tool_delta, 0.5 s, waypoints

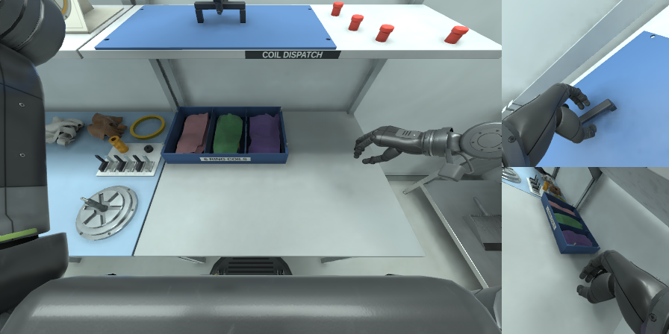R 335 402 301, -15 98 15, -69 -21 69, 12, tips 15 33 125, 21 60 126, 4 60 125, -12 61 122, -27 63 109. L -72 114 540, 0 100 0, 0 0 -100, 40, tips 15 -19 124, 23 -74 125, 6 -75 125, -10 -40 66, -22 -39 60. Base. Head 0 54. Camera 575, 0 83 55, 100 0 0

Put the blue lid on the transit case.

R500500500499500500499t500500499i500500499m500500500r500500500l500501500 L500501500500500499487t499494500i500509500m500507500r500500500l500500500 B500500500 E496499
